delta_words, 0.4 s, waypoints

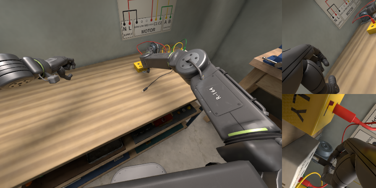R 102 376 686, 75 27 60, -62 1 78, 0, tips 15 30 90, 15 47 92, 5 38 52, -9 36 47, -18 35 42. L -301 286 363, 5 92 39, -11 39 -91, 14, tips 14 -21 90, 15 -58 92, 5 -37 63, -8 -33 55, -18 -33 50. Base. Head -8 50. Camera 451, 0 77 64, 100 0 0

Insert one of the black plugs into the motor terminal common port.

R right 1 up 1 near 1 open 1t504525482i506476480m500500500r500500500l500500500 L up 1 near 1 tipaway 0 open 1t500500500i500500500m500500500l500500500 B500500500
